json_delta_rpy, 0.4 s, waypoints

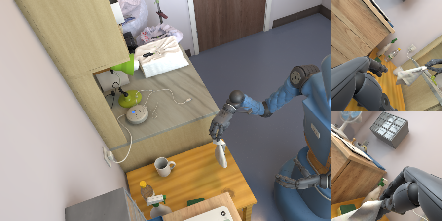R 599 -201 811, 48 30 -83, 70 43 56, 0, tips 14 41 124, 24 51 125, 6 53 125, -13 48 121. L 355 20 705, 32 -94 -13, -94 -33 12, 96, tips 17 13 122, 29 -106 124, 6 -107 125, -18 -107 121. Camera 857 520 1914, -5 -67 -74, -94 28 -19

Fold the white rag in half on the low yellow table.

{"right": {"position": {"x": 0.0, "y": 0.0, "z": 0.1}, "thumb": {"thumb_x": 5.1, "thumb_y": 24.2, "thumb_z": -9.7}, "index": {"index_x": -0.8, "index_y": -14.1, "index_z": -5.5}, "middle": {"middle_x": 0.0, "middle_y": -6.8, "middle_z": -3.9}, "ring": {"ring_x": 0.5, "ring_y": 0.0, "ring_z": 0.0}}, "left": {"position": {"x": 0.0, "y": -0.1, "z": 0.0}}}
